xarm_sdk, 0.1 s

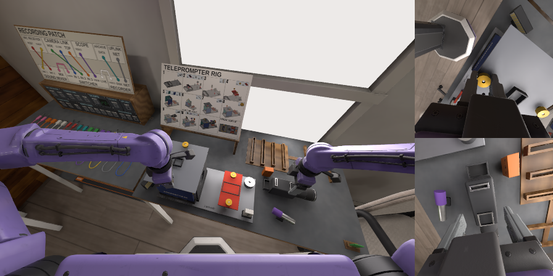R 375 -357 913, 0 1 -100, 97 -25 -1, 76. L 343 134 1013, 1 0 -100, 99 14 1, 26. Base. Head 0 52. Camera 126 -1 1530, 62 0 -78, 0 -100 0
right.set_servo_cartesian([375.4, -356.6, 913.3, -179.7, -0.3, 75.3])
right.set_gripper_position(688)
left.set_servo_cartesian([342.7, 134.3, 1013.0, 179.7, 0.0, 98.1])
left.set_gripper_position(233)
base.move(0.0, 0.0, 0.0)
head.move(0.0, 51.5)

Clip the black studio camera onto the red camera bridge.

right.set_servo_cartesian([375.7, -356.4, 913.4, -179.7, -0.2, 75.4])
left.set_servo_cartesian([342.9, 135.1, 1012.9, 179.8, -0.1, 98.1])
left.set_gripper_position(333)
